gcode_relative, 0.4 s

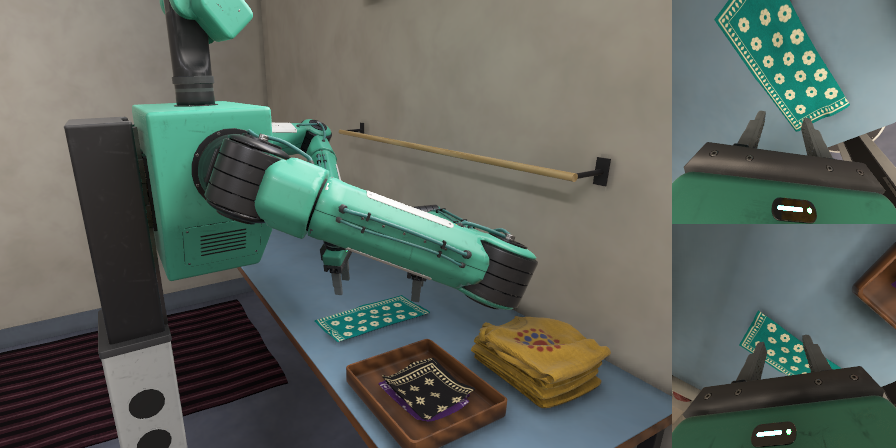R 545 -67 113, 10 21 -97, -70 -68 -22, 54. L 392 62 115, 16 13 -98, -70 -68 -20, 54. Base. Camera -109 -902 637, 43 85 -31, 89 -46 -3

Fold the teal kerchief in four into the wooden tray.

T1 G91 G1 X-20.7 Y7.9 Z7.1 A-1.5 B3.8 C-14.2 S53.9
T2 G91 G1 X21.2 Y16.9 Z5.9 A-4.1 B2.7 C-14.6 S54.0
